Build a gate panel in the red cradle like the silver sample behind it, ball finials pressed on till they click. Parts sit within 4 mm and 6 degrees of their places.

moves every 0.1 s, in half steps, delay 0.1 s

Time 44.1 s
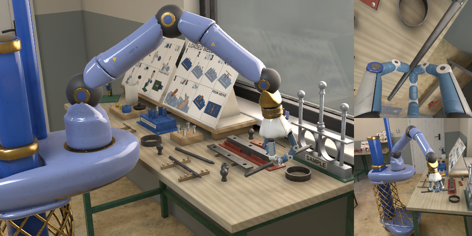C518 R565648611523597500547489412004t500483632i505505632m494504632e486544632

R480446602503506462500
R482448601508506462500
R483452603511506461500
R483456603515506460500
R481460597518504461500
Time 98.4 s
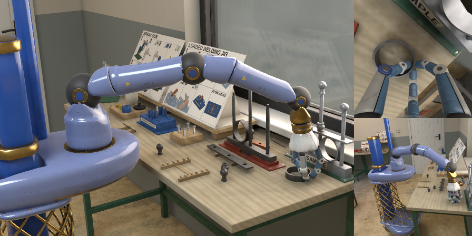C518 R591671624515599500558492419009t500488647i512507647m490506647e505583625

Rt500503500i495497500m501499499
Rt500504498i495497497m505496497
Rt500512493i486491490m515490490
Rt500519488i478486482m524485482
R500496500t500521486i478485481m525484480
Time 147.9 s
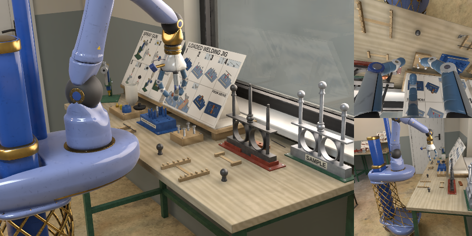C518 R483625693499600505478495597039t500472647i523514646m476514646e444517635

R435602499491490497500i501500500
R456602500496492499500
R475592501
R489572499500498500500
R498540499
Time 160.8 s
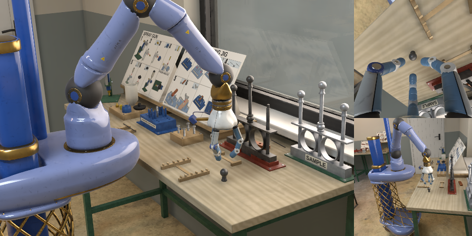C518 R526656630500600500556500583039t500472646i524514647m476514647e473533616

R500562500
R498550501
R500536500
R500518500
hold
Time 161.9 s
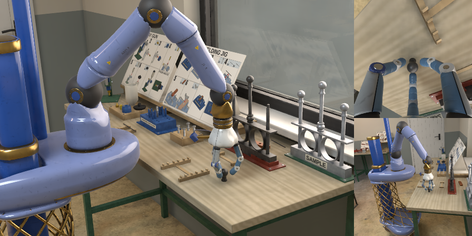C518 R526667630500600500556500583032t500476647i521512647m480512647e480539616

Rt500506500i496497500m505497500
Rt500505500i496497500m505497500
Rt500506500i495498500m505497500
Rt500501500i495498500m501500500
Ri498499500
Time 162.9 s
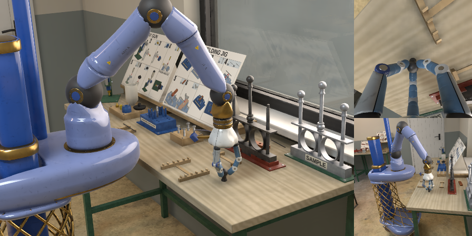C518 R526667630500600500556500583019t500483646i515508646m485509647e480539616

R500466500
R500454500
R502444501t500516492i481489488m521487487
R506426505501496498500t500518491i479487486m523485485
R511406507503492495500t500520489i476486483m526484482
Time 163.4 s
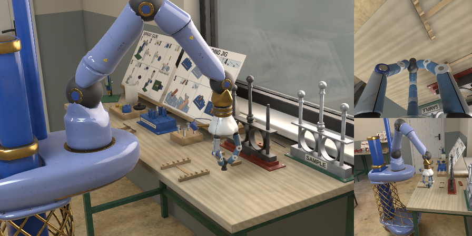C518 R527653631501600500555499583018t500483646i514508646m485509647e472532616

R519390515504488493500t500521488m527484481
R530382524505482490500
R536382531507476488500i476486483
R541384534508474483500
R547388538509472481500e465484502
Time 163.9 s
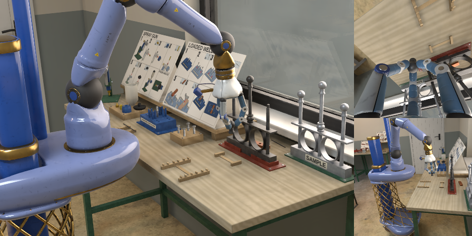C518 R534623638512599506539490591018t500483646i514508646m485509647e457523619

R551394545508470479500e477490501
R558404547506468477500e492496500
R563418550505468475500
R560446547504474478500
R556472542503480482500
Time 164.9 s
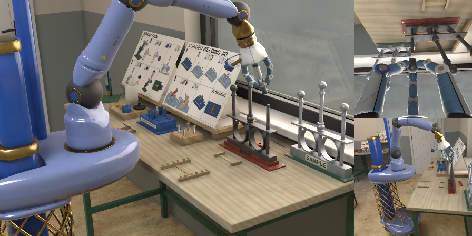C518 R561607658532593519502479598018t500483646i514508646m485509647e467528618

hold
hold
Rt500521489m526483481
hold
R500500500
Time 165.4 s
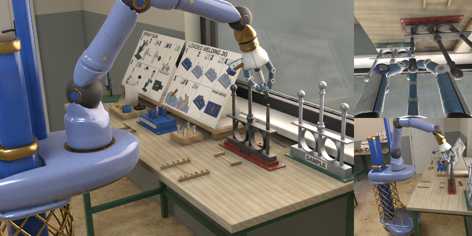C518 R562609658533593519502479598018t500483646i514508646m485509647e468529619

hold
R499502498
hold
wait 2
R500500500
R498506499501500498500
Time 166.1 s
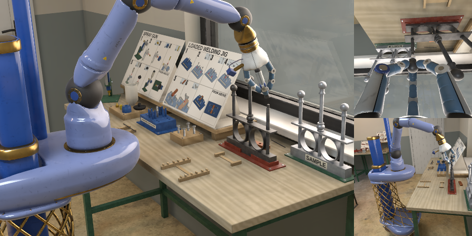C518 R562609658533593519502479598018t500483646i514508646m485509647e468529618

R496510499
R495510497501498496500
R498510499
R498508499501500498500
R498510499
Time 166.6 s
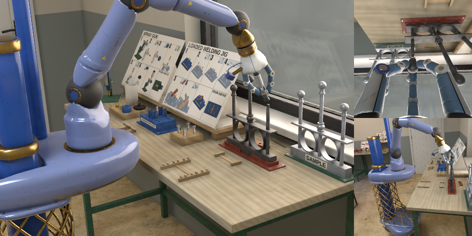C518 R561612658535592520501478598018t500483646i514508646m485509647e467528618

R495510497
R500510500
R505508503
R507506504
R507506504
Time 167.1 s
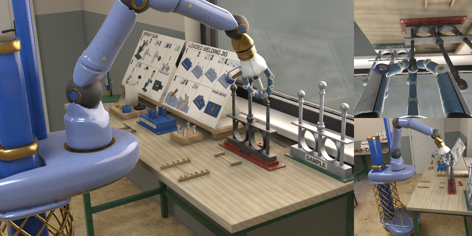C518 R561614658535591520501478598018t500483646i514508646m485509647e468529618

R507504504499500502500
R510504505
R510500505493500511500
R510498505488500522500
R510498505483500528500
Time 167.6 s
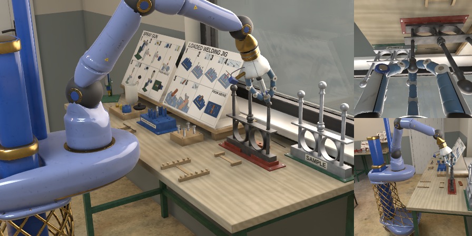C518 R563615659530594517502482598018t500483646i514508646m485509647e474533620

R510500505483500528500
R506500505485500525500
R505502503485502521500
R503506503488502516500
R501508502493500511500
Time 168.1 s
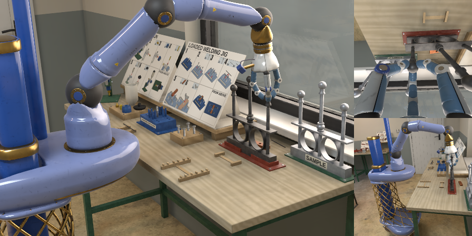C518 R565616660507600504505496600018t500483646i514508646m485509647e486543628

R500508500t499521489i476485483m526483481
R500508500499500502500
R500508500
R500510500
hold
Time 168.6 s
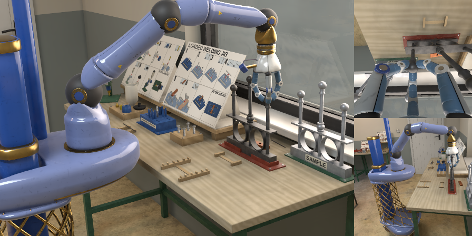C518 R565617660503600501505498600018t500483646i514508646m485508647e487545629

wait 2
Rt500513494i485490491m517489490
R500506500t500502499i497498499m503498499
R500502500t500499500i501500500m499500500
R500496500t500499500i501501500m499501500
R498486499503500495500t500498500i501501500m499501500
R493474496505500490500t500498500i502501500m498501500
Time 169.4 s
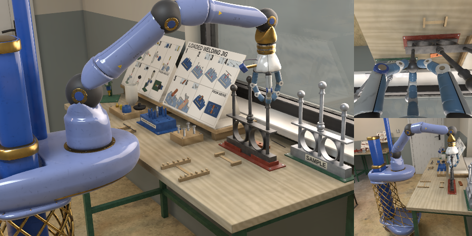C518 R564616660504600502505498600023t500480647i516510646m483510647e486544629

R488468493509500487500t500493500i506503500m494504500
R488468493509500487500t500488500i511506500m489506499
R487464491507500489500t500484500i515509500m486508499
R481454491504500493500t500482500i517510500m484509500
R467442489t500482500i517510500m484510500
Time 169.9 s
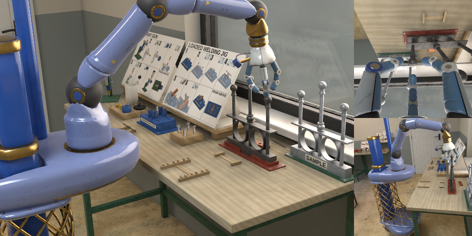C518 R561607658515599508505491599056t500463647i530518646m469518646e476534624

R450434486t500483500i516509500m484509500e448462488
R430440483499500504500
R418452483498500507500
R412466486496500507500
R416474490496498507500
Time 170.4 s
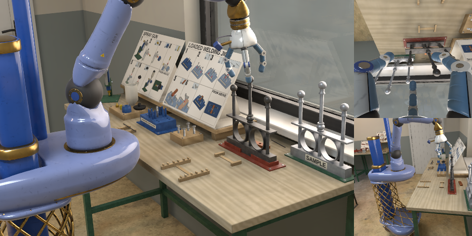C518 R543593654513599506505493600090t500446647i546526646m454526646e458523623

R433480491496500507500
R454484493498500507500
R478490496
hold
R498500501
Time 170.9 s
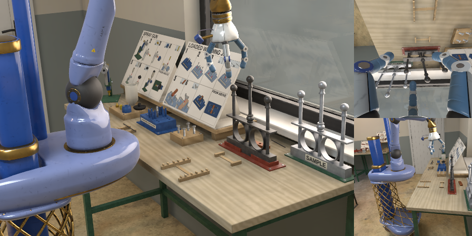C518 R532590652509599505505494600091t500446647i546527646m454527646e449519625

hold
hold
hold
hold
hold
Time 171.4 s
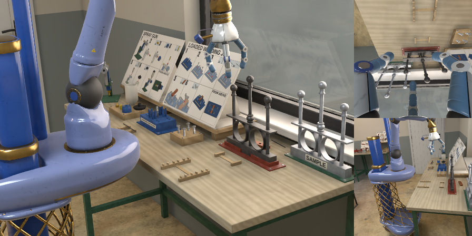C518 R532590653509599505505495600091t500446647i546527646m454527646e449519625

hold
hold
hold
hold
hold
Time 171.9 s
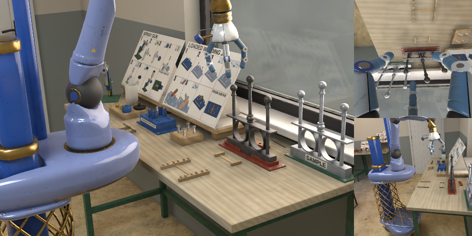C518 R532590653509599505505495600091t500446647i546527646m454527646e449519626

done
